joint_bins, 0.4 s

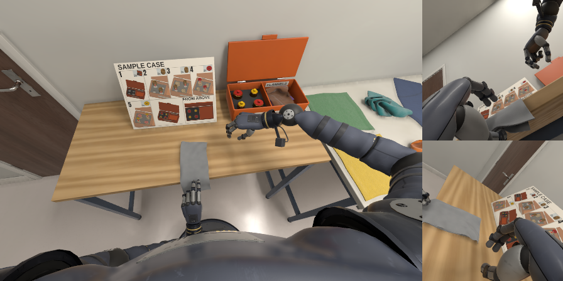R joints 33 57 -55 104 101 -38 -53, 473 -158 965, 11 29 -95, 33 89 31, 27, tips 15 26 124, 23 68 125, 6 68 126, -10 40 66, -22 39 59. L joints 4 8 -88 51 -112 -104 136, 325 22 843, 99 -9 -12, -12 1 -99, 50, tips 15 -15 124, 24 -80 125, 7 -79 125, -10 -40 66, -21 -39 59. Torso joints 830. Base. Head -8 58. Camera 118 -10 1526, 52 -7 -85, -14 -99 0

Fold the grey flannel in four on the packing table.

128 128 128 128 128 128 128 71 128 128 128 128 128 128 128 128 128 128 128 128 128 128 128 124 149 128 181 136 151 100 132 128 128 128 128 128 128 128 128 128 128 128 128 128 128 128 128 128 128 128 128 128
